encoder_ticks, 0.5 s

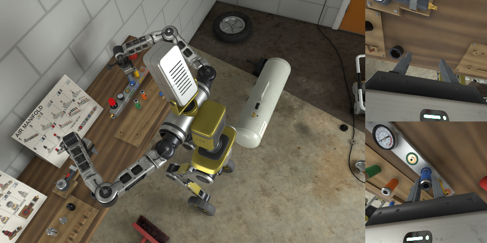R joints 106 29 -109 76 -74 84 165, 530 -166 901, 0 0 -100, 85 -52 0, 27. L joints 122 73 -110 104 102 -98 30, 399 375 958, 0 0 -100, 0 -100 0, 70. Torso joints 315. Base. Camera -395 591 2234, 32 -40 -86, -88 -46 -12
3255,2379,813,2915,1210,2999,3926,27,3439,2876,798,3229,3203,927,2392,70,315,0,0,2048

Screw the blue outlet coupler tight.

3226,2385,861,2915,1175,3025,3355,38,3439,2876,798,3229,3203,927,2392,70,315,0,0,2048
